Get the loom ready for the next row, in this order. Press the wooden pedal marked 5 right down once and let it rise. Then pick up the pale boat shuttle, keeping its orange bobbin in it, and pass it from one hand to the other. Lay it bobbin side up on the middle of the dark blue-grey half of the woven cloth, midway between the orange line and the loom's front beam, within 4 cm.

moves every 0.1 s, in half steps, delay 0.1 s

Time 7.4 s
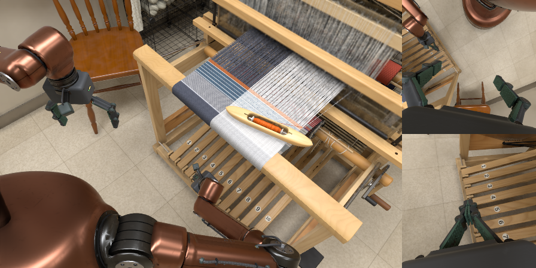C557 R500793380479581555572475565000e552698275 L422662362500600500400500504138e338621379

R601532582503520488500
R603530582501520484500
R603530580499518478500
R603528580496516474500
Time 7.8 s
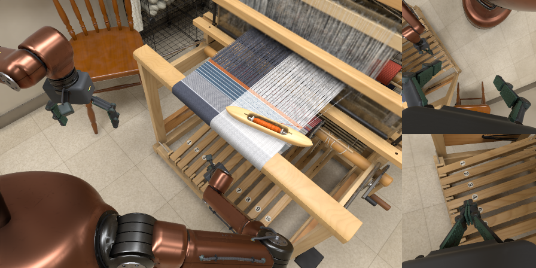C557 R517799394490581558577469556000e550703282 L422662362500600500400500504138e338621379

R605526580494516470500
R605526578492514468500
R605526578492514468500
R603528578492512468500
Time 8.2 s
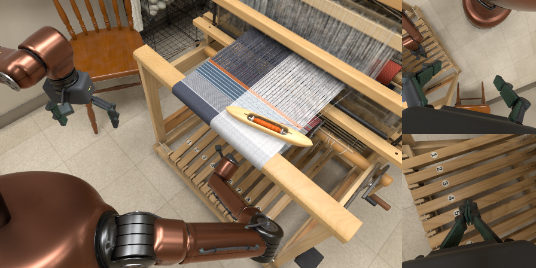C557 R534804408508583556576459550000e546708294 L422662362500600500400500504138e338621379

R601534578494510472500
R595538572495506478500
R574538557497504486500
R551532541
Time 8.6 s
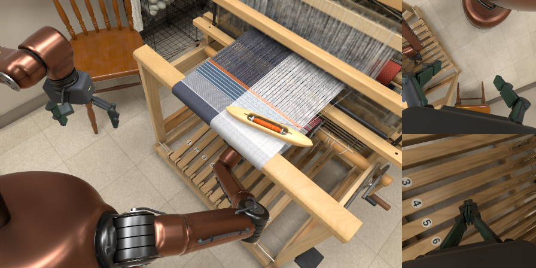C557 R552810422524582552572449548000e538714309 L422663362500600500400500504138e338621379

R525532522
R510538507
R496548498
R492556493
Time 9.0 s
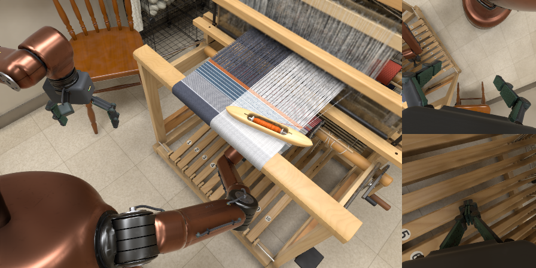C557 R558816427527582551571447547000e532717317 L422662362500600500400500504138e338621379

R494578492
R494596492 L504504504
R494600492
R491590489
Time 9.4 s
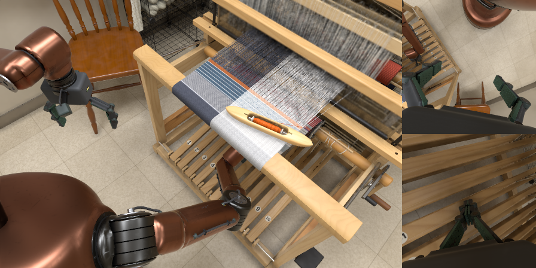C557 R559819428529580553569444546000e527721319 L422662361500600500400500504138e338621379

hold
R487564487
hold
hold
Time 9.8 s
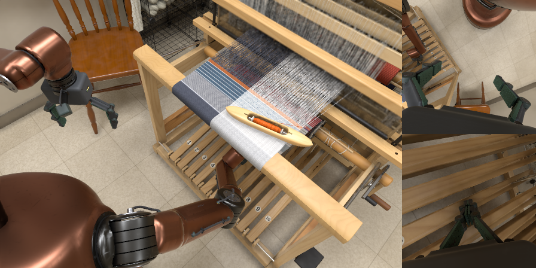C557 R559823428530579553569444546000e524724321 L422662361500600500400500504138e338621379

hold
R485590485
R483620483
R479636477493500510500
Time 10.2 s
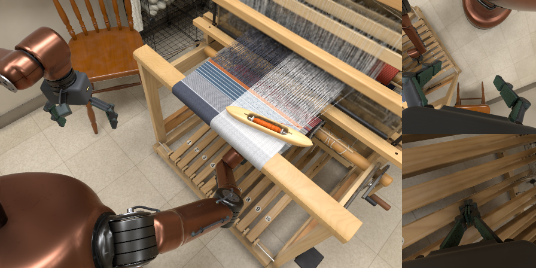C557 R559825429530579553569443546000e523724321 L421662361501600500400500504138e338621379

R477622477493500510500e362530597
R500516500498500502510e504500498 L509508509
R500534502498498506505
hold
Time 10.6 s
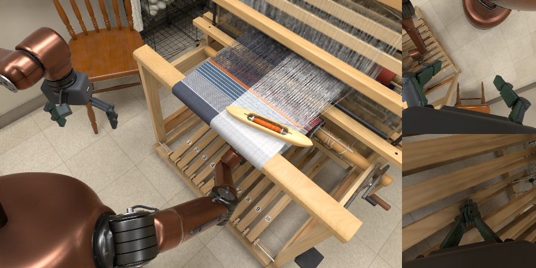C557 R560826429532579552568442545001e519726324 L421662361500600500400500504138e338621379

R502548502500498506500
R500550500
hold
R498552498
